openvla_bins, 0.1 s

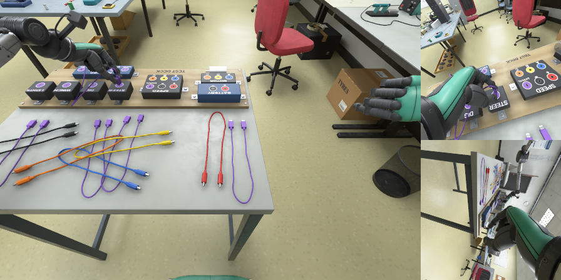R 342 -77 410, -21 -26 94, -97 20 -16, 12, tips 15 27 124, 15 66 125, 7 43 74, -10 40 66, -21 39 60. L -297 -195 585, 36 56 75, 7 78 -62, 0, tips 14 -35 125, 25 -56 127, 7 -45 62, -10 -43 56, -22 -42 51. Base. Head 0 40. Camera 400, 0 -64 -77

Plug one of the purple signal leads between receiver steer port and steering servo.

128 128 128 128 128 128 33 128 128 128 128 128 128 128 128 128 128 128 128 128 128 128 128 128 128 128 128 128 0 128 128 128 128 128 128 128 128 128 128 128 128 128 128 128 128 128 128 128 128
